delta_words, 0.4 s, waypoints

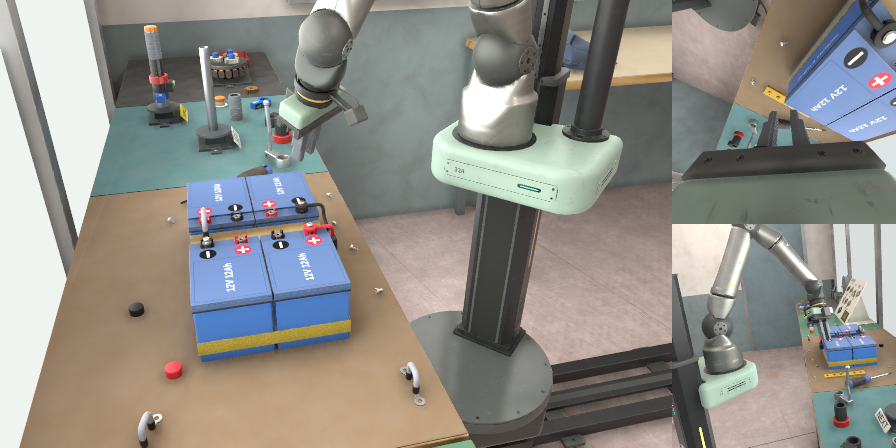R -59 391 938, -19 91 37, -64 17 -75, 17. Camera 1312, 0 50 87, 100 1 0

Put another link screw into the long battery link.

R right 35 down 48 away 66 tipnear 14 cw 25 tipleft 2
